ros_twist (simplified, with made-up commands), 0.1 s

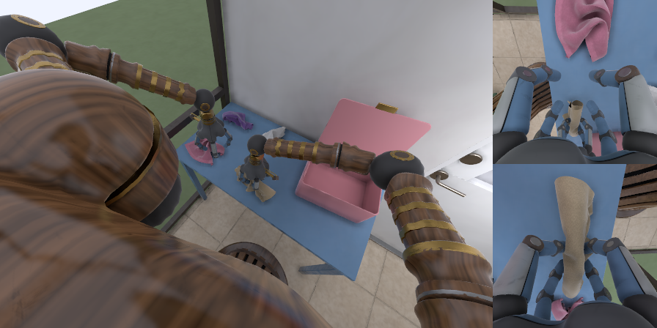R 445 250 869, -4 0 -100, -68 73 3, 36, tips 0 -30 177, 26 1 176, 3 26 178, -32 -3 176. L 450 489 969, 0 0 -100, 70 71 0, 80, tips 0 50 179, 49 0 179, 0 -50 178, -50 0 179. Base. Head 35 58. Camera 93 45 1685, 43 30 -85, 57 -82 0

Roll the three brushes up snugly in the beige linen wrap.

right_twist: {linear: {x: 0.000, y: 0.000, z: 0.000}, angular: {x: 0.00, y: 0.00, z: 0.00}}
right_gripper: {position: 0.022}
right_thumb: {thumb_x: 0.000, thumb_y: 0.000, thumb_z: 0.000}
right_index: {index_x: 0.000, index_y: 0.000, index_z: 0.000}
right_middle: {middle_x: 0.000, middle_y: 0.000, middle_z: 0.000}
right_ring: {ring_x: 0.013, ring_y: 0.004, ring_z: -0.003}
left_twist: {linear: {x: 0.000, y: 0.000, z: 0.000}, angular: {x: 0.00, y: 0.00, z: 0.00}}
left_gripper: {position: 0.080}
left_thumb: {thumb_x: 0.000, thumb_y: 0.000, thumb_z: 0.000}
left_index: {index_x: 0.000, index_y: 0.000, index_z: 0.000}
left_middle: {middle_x: 0.000, middle_y: 0.000, middle_z: 0.000}
left_ring: {ring_x: 0.000, ring_y: 0.000, ring_z: 0.000}
cmd_vel: {linear: {x: 0.000, y: 0.000}, angular: {z: 0.00}}
head: {pan: 0.00, tilt: 0.00}
